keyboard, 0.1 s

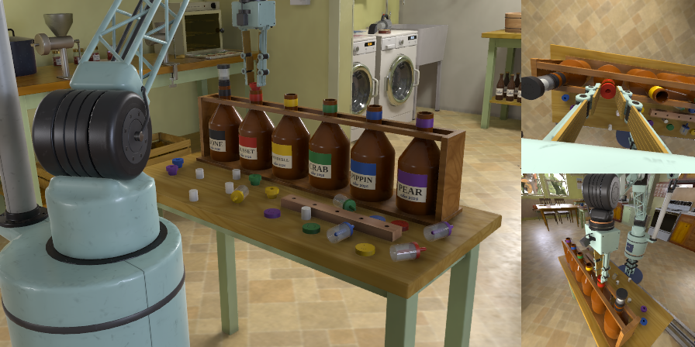R -25 275 1815, 0 100 0, 73 0 -69, 38. Camera 586, -1 32 95, 100 3 0

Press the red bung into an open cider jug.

> f5 x37
